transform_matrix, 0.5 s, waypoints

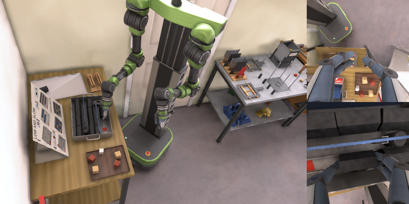R 410 -197 35, 4 -21 -98, -67 -73 13, 74, tips 0 -45 145, 12 45 146, -12 45 146. L 339 222 201, 0 0 -100, 64 77 0, 21, tips 0 20 146, 12 -18 146, -12 -19 147. Base. Camera 1219 543 1484, -60 -27 -76, -56 81 16
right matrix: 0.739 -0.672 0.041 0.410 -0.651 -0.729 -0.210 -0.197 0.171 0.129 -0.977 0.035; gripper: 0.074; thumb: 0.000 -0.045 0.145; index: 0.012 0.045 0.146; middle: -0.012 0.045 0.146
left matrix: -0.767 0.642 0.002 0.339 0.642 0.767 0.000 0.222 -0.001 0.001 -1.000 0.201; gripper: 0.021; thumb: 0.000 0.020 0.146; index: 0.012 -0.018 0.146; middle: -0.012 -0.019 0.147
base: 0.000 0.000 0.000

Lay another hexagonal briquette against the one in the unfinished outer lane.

right matrix: 0.739 -0.672 0.040 0.410 -0.651 -0.729 -0.210 -0.197 0.171 0.129 -0.977 0.034; gripper: 0.083; thumb: 0.000 -0.051 0.145; index: 0.012 0.051 0.147; middle: -0.012 0.051 0.147
left index: 0.012 -0.019 0.146
